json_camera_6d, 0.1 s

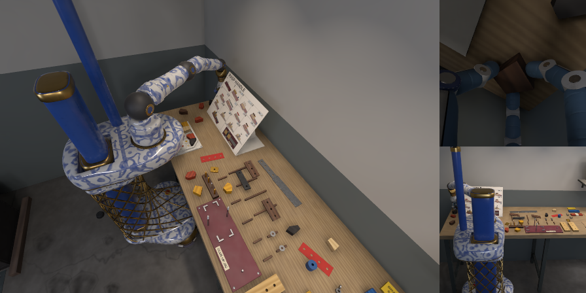R 43 -340 1427, 17 69 71, -43 -59 68, 36, tips 0 -26 147, 22 13 147, -22 13 147. Base. Camera 842, 4 -68 -74
{"arm": {"position": [0.043, -0.340, 1.427], "rotation": [-0.888, 0.416, -0.195, -0.428, -0.594, 0.681], "gripper": 0.036, "thumb": [0.000, -0.026, 0.147], "index": [0.022, 0.013, 0.147], "middle": [-0.022, 0.013, 0.147]}, "base": [0.000, 0.000, 0.000]}

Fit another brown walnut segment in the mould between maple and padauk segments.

{"arm": {"position": [0.044, -0.350, 1.417], "rotation": [-0.888, 0.416, -0.195, -0.428, -0.594, 0.681], "gripper": 0.019, "thumb": [0.000, -0.014, 0.142], "index": [0.007, 0.004, 0.139], "middle": [-0.007, 0.004, 0.139]}, "base": [0.000, 0.000, 0.000]}
